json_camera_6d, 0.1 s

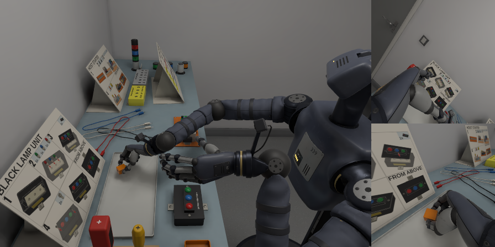R -251 176 1018, -55 83 8, -59 -46 66, 12, tips 15 27 124, 15 64 125, 7 44 67, -10 40 59, -21 40 54. L -8 64 650, -67 -28 69, 74 -37 57, 96, tips 15 12 123, 21 -106 124, 4 -106 125, -13 -107 122, -28 -104 102. Base. Camera 753, 5 -84 -54
{"right": {"position": [-0.251, 0.176, 1.018], "rotation": [-0.588, -0.314, -0.745, -0.593, -0.459, 0.662], "gripper": 0.012, "thumb": [0.015, 0.027, 0.124], "index": [0.015, 0.064, 0.125], "middle": [0.007, 0.044, 0.067], "ring": [-0.010, 0.040, 0.059], "little": [-0.021, 0.040, 0.054]}, "left": {"position": [-0.008, 0.064, 0.650], "rotation": [-0.097, -0.886, -0.453, 0.737, -0.370, 0.566], "gripper": 0.096, "thumb": [0.015, 0.012, 0.123], "index": [0.021, -0.106, 0.124], "middle": [0.004, -0.106, 0.125], "ring": [-0.013, -0.107, 0.122], "little": [-0.028, -0.104, 0.102]}, "base": [0.000, 0.000, 0.000]}

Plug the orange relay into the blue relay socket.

{"right": {"position": [-0.241, 0.164, 1.024], "rotation": [-0.515, -0.257, -0.818, -0.718, -0.392, 0.575], "gripper": 0.000, "thumb": [0.017, 0.047, 0.118], "index": [0.018, 0.045, 0.119], "middle": [0.007, 0.044, 0.064], "ring": [-0.010, 0.041, 0.057], "little": [-0.021, 0.041, 0.052]}, "left": {"position": [-0.008, 0.064, 0.650], "rotation": [-0.097, -0.886, -0.453, 0.736, -0.370, 0.566], "gripper": 0.096, "thumb": [0.015, 0.012, 0.123], "index": [0.021, -0.106, 0.124], "middle": [0.004, -0.106, 0.125], "ring": [-0.013, -0.107, 0.122], "little": [-0.028, -0.104, 0.102]}, "base": [0.000, 0.000, 0.000]}
